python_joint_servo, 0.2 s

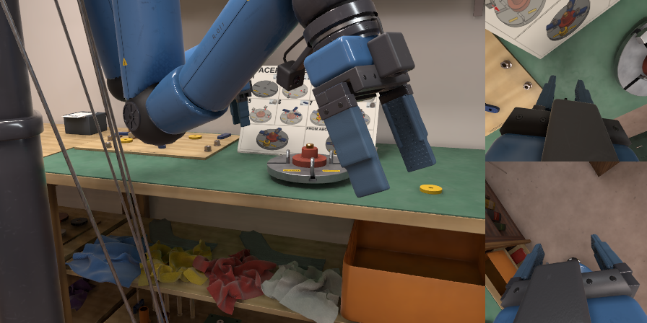R joints 72 -4 135 0 -104 0, 197 -576 224, 14 -43 -89, -95 -31 0, 94. L joints 10 7 105 2 -104 -11, 499 278 116, 16 -1 -99, -5 -100 1, 40. Torso joints 801. Base. Camera -117 -852 337, 46 85 -26, 88 -48 -1
right.servo_j([1.260, -0.062, 2.356, 0.003, -1.822, -0.004])
right.gripper.move(0.094)
left.servo_j([0.169, 0.124, 1.838, 0.041, -1.809, -0.201])
left.gripper.move(0.040)
torso.move(0.801)
base.move(0.000, 0.000, 0.000)

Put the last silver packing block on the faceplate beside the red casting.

right.servo_j([1.259, -0.062, 2.356, 0.002, -1.822, -0.004])
left.servo_j([0.322, 0.096, 1.855, 0.039, -1.823, -0.241])
